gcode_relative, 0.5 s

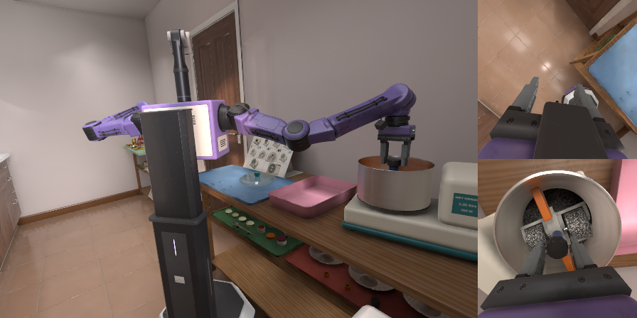R -19 -810 240, 0 0 -100, 57 82 0, 50. L 427 460 294, 34 0 -94, 0 -100 0, 72. Base. Camera -932 -547 463, 93 30 -22, 29 -96 -7

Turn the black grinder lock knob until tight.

T1 G91 G1 X0.1 Y-0.6 Z0.4 A-0.3 B0.1 C61.6 S50.3
